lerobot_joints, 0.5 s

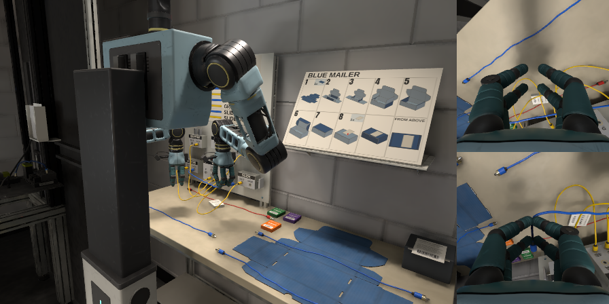R joints 31 9 -66 97 30 -101 -1, 354 24 166, 3 -1 -100, 36 93 0, 0, tips 19 -7 130, 19 6 129, -19 8 130, -19 -8 130. L joints -20 29 -13 127 22 -98 -95, 292 235 140, 1 0 -100, 54 84 0, 14, tips 19 15 131, 19 -15 131, -19 -16 131, -19 16 131. Torso joints 933. Base. Camera -450 -675 520, 75 63 -21, 65 -76 2
{"right_j1.pos": 30.8, "right_j2.pos": 8.5, "right_j3.pos": -65.9, "right_j4.pos": 96.8, "right_j5.pos": 29.9, "right_j6.pos": -101.1, "right_j7.pos": -0.8, "right_grip.pos": 0, "right_thumb_x.pos": 18.9, "right_thumb_y.pos": -7.2, "right_thumb_z.pos": 129.7, "right_index_x.pos": 18.6, "right_index_y.pos": 5.8, "right_index_z.pos": 129.2, "right_middle_x.pos": -18.6, "right_middle_y.pos": 8.0, "right_middle_z.pos": 130.0, "right_ring_x.pos": -18.6, "right_ring_y.pos": -8.1, "right_ring_z.pos": 129.8, "left_j1.pos": -19.9, "left_j2.pos": 29.3, "left_j3.pos": -13.5, "left_j4.pos": 127.0, "left_j5.pos": 21.6, "left_j6.pos": -97.8, "left_j7.pos": -95.0, "left_grip.pos": 13, "left_thumb_x.pos": 18.7, "left_thumb_y.pos": 15.4, "left_thumb_z.pos": 130.9, "left_index_x.pos": 18.6, "left_index_y.pos": -14.9, "left_index_z.pos": 130.8, "left_middle_x.pos": -18.6, "left_middle_y.pos": -15.8, "left_middle_z.pos": 130.9, "left_ring_x.pos": -18.6, "left_ring_y.pos": 15.6, "left_ring_z.pos": 130.9, "t1.pos": 933.1, "forward.pos": 0.0, "left.pos": 0.0, "turn_left.pos": 0.0}

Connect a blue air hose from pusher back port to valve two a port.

{"right_j1.pos": 30.8, "right_j2.pos": 8.3, "right_j3.pos": -66.0, "right_j4.pos": 96.8, "right_j5.pos": 29.8, "right_j6.pos": -101.3, "right_j7.pos": -0.7, "right_grip.pos": 0, "right_thumb_x.pos": 18.9, "right_thumb_y.pos": -2.7, "right_thumb_z.pos": 127.7, "right_index_x.pos": 18.6, "right_index_y.pos": -0.3, "right_index_z.pos": 126.4, "right_middle_x.pos": -18.6, "right_middle_y.pos": -0.4, "right_middle_z.pos": 126.6, "right_ring_x.pos": -18.6, "right_ring_y.pos": -0.3, "right_ring_z.pos": 126.3, "left_j1.pos": -20.2, "left_j2.pos": 29.4, "left_j3.pos": -13.1, "left_j4.pos": 127.1, "left_j5.pos": 21.9, "left_j6.pos": -97.7, "left_j7.pos": -95.1, "left_grip.pos": 13, "left_thumb_x.pos": 18.8, "left_thumb_y.pos": 15.9, "left_thumb_z.pos": 131.4, "left_index_x.pos": 18.6, "left_index_y.pos": -15.6, "left_index_z.pos": 130.6, "left_middle_x.pos": -18.6, "left_middle_y.pos": -15.1, "left_middle_z.pos": 130.9, "left_ring_x.pos": -18.6, "left_ring_y.pos": 15.7, "left_ring_z.pos": 130.6, "t1.pos": 933.0, "forward.pos": -1.7, "left.pos": 3.4, "turn_left.pos": 3.1}
